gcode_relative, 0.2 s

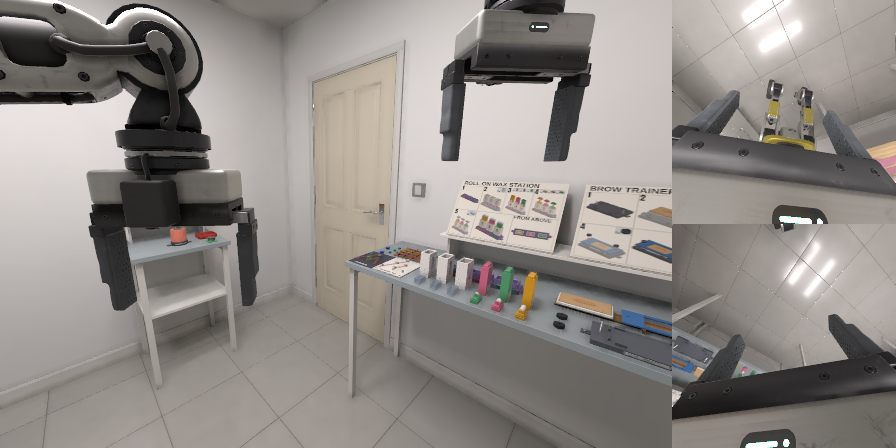R 416 -209 1354, 0 0 -100, 0 100 0, 110. L 383 127 1212, 0 0 -100, 0 -100 0, 110. Base. Head -4 13. Camera 133 -6 1337, 97 -7 -22, -7 -100 0

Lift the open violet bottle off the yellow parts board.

M100 (base) 49.1 -2.8 -7.2
